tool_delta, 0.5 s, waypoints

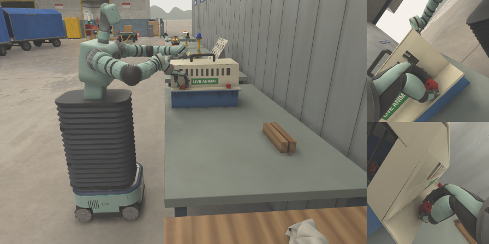R -9 362 1469, 23 97 6, 94 -23 24, 21, tips 11 22 104, 19 56 105, 3 56 106. L -20 363 1803, 2 97 -23, -4 24 97, 21, tips 15 -21 104, 18 -56 105, 3 -54 105. Base. Camera 507, -1 37 93, 100 2 0

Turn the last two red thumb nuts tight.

R500501499499498504486t501503500i499497499m499498499 L500500499500501504486t499496499i500504499m500501500 B500500500
